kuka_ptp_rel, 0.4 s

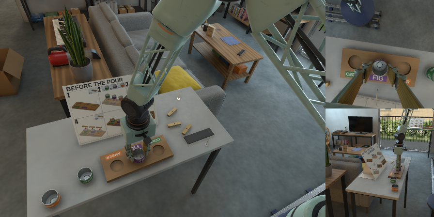R joints -36 50 112 1 18 34, 608 422 60, 0 0 -100, -2 100 0, 56. Torso joints 260. Base. Camera 172 569 872, 59 -33 -73, -41 -91 8

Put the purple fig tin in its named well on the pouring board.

PTP_REL {A1 0.02, A2 0.04, A3 -0.03, A4 0.15, A5 0.02, A6 -0.17}
GRIP(73.9)
